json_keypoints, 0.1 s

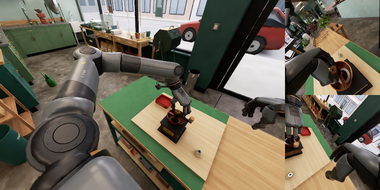R 567 -99 1137, 0 -1 -100, 90 44 0, 41, tips 17 18 123, 26 75 125, 6 76 125, -13 40 67. L 528 158 1020, 0 0 -100, 9 100 0, 34, tips 17 -21 124, 26 -72 124, 6 -72 125, -13 -40 66. Camera 113 56 1470, 57 49 -66, 66 -75 0
{"right": {"points": [567.2, -97.8, 1256.7, 540.1, -112.5, 1136.8, 594.8, -85.4, 1136.7], "thumb": [16.9, 18.1, 123.4], "index": [26.1, 75.5, 124.6], "middle": [5.6, 75.7, 124.6], "ring": [-13.1, 40.2, 67.2]}, "left": {"points": [527.1, 158.1, 1139.9, 530.1, 184.7, 1019.8, 525.1, 130.5, 1020.0], "thumb": [16.9, -21.2, 123.7], "index": [25.8, -72.1, 124.4], "middle": [5.6, -72.2, 124.5], "ring": [-13.1, -40.4, 66.3]}}

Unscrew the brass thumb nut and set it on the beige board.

{"right": {"points": [567.6, -97.9, 1256.5, 540.3, -112.7, 1136.6, 595.3, -85.5, 1136.5], "thumb": [17.1, 17.7, 123.3], "index": [25.9, 75.4, 124.4], "middle": [5.6, 75.9, 124.6], "ring": [-13.1, 41.0, 66.8]}, "left": {"points": [527.2, 158.5, 1139.9, 530.0, 181.8, 1019.8, 525.9, 133.9, 1020.0], "thumb": [16.9, -25.7, 123.6], "index": [25.8, -69.0, 124.4], "middle": [5.6, -68.2, 124.5], "ring": [-13.3, -40.6, 65.8]}}
